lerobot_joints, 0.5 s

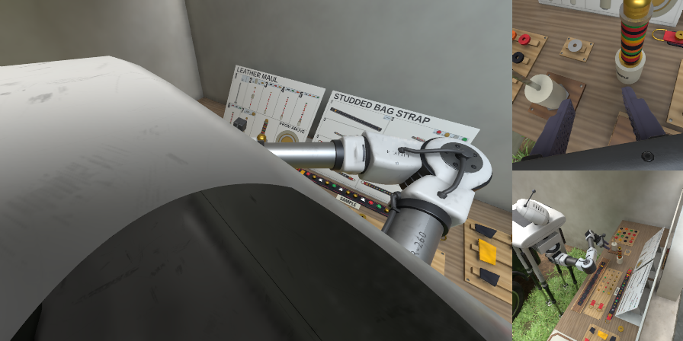R joints -2 101 -82 135 -119 89 93, 451 422 957, 47 49 -74, 72 -69 0, 54. Torso joints 576. Base. Head 50 46. Camera 221 62 1368, 44 53 -72, 77 -64 0
{"j1.pos": -1.9, "j2.pos": 101.3, "j3.pos": -82.3, "j4.pos": 135.4, "j5.pos": -118.9, "j6.pos": 89.0, "j7.pos": 93.3, "grip.pos": 49, "t1.pos": 575.6, "forward.pos": 0.0, "left.pos": 0.0, "turn_left.pos": 0.0, "pan.pos": 50.3, "tilt.pos": 46.0}

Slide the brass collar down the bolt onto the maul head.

{"j1.pos": 23.0, "j2.pos": 97.4, "j3.pos": -76.1, "j4.pos": 139.0, "j5.pos": -112.1, "j6.pos": 80.1, "j7.pos": 72.4, "grip.pos": 49, "t1.pos": 575.6, "forward.pos": -0.1, "left.pos": 0.2, "turn_left.pos": 0.0, "pan.pos": 50.3, "tilt.pos": 46.0}
